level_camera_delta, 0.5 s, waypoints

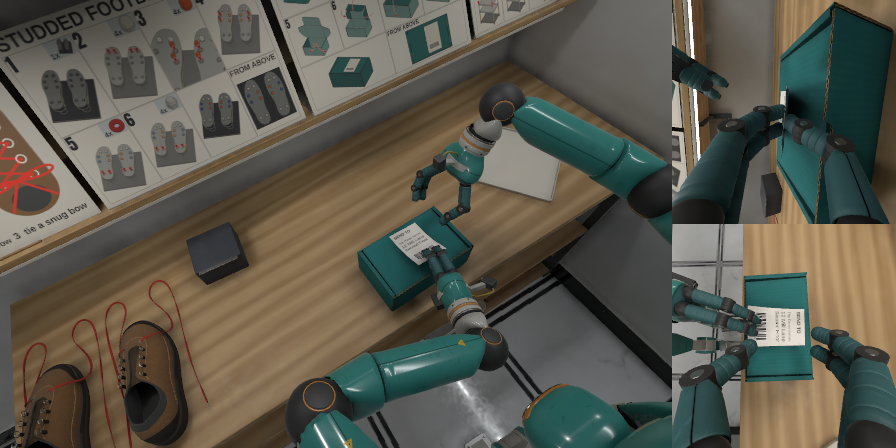R 143 631 437, -42 87 -26, -53 0 85, 59, tips 0 -39 145, 12 37 146, -12 38 147. L 140 714 362, -21 33 92, 17 94 -30, 0, tips 0 7 144, 12 -5 146, -12 -5 146. Base. Camera 1636, -8 84 54, 100 10 0

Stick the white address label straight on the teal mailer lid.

R500500500500500500501t500500500i500500500m500500500 L500490500500498500500t500481488i500516491m500517491 B500500500
